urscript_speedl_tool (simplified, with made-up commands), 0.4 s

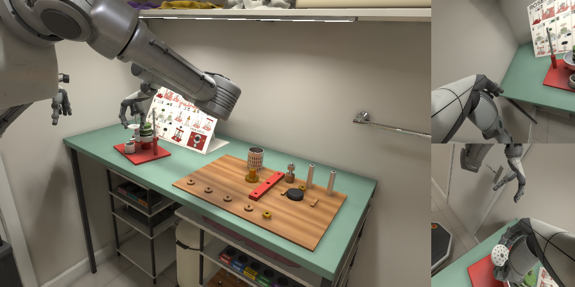R -303 365 1034, 0 100 -1, -96 1 30, 44, tips 13 19 134, 26 79 135, 6 80 135, -11 46 61. L -569 338 1029, 0 100 0, 17 0 -99, 104, tips 9 10 133, 25 -112 135, 6 -113 135, -11 -113 131. Base. Camera 1370, 1 38 92, 100 -3 0

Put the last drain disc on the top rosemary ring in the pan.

right: speedl(in_tool([-0.186, 0.058, -0.021, 0.00, -0.01, -0.36]), a=5)
right: rq_move(183)
right: set_thumb([0.000, 0.000, 0.000])
right: set_index([0.000, 0.000, 0.000])
right: set_middle([0.000, 0.000, 0.000])
right: set_ring([0.000, 0.000, 0.000])
left: speedl(in_tool([-0.002, -0.002, 0.001, 0.00, 0.00, 0.00]), a=5)
left: rq_move(0)
left: set_thumb([0.000, 0.000, 0.000])
left: set_index([0.000, 0.000, 0.000])
left: set_middle([0.000, 0.000, 0.000])
left: set_ring([0.000, 0.000, 0.000])
set_base([0.000, 0.000, 0.000])
